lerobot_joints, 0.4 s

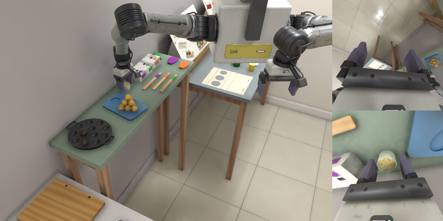R joints 122 40 109 130 -84 -44 -46, 61 -576 968, 0 0 -100, 84 -54 0, 57. L joints 114 14 -97 90 114 -89 75, 493 -12 1230, 0 0 -100, 0 -100 0, 94. Torso joints 549. Base. Camera 1282 -386 1793, -77 1 -63, 1 100 0
{"right_j1.pos": 121.6, "right_j2.pos": 40.3, "right_j3.pos": 109.5, "right_j4.pos": 129.5, "right_j5.pos": -83.5, "right_j6.pos": -43.9, "right_j7.pos": -45.7, "right_grip.pos": 60, "left_j1.pos": 114.5, "left_j2.pos": 13.9, "left_j3.pos": -97.3, "left_j4.pos": 90.3, "left_j5.pos": 113.7, "left_j6.pos": -88.9, "left_j7.pos": 74.7, "left_grip.pos": 100, "t1.pos": 548.7, "forward.pos": 0.0, "left.pos": 0.0, "turn_left.pos": 0.0}

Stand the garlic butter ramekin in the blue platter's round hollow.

{"right_j1.pos": 121.3, "right_j2.pos": 40.9, "right_j3.pos": 110.2, "right_j4.pos": 129.3, "right_j5.pos": -82.7, "right_j6.pos": -43.6, "right_j7.pos": -46.3, "right_grip.pos": 54, "left_j1.pos": 114.5, "left_j2.pos": 13.9, "left_j3.pos": -97.3, "left_j4.pos": 90.4, "left_j5.pos": 113.7, "left_j6.pos": -88.8, "left_j7.pos": 74.7, "left_grip.pos": 100, "t1.pos": 548.7, "forward.pos": 0.0, "left.pos": 0.0, "turn_left.pos": 0.0}
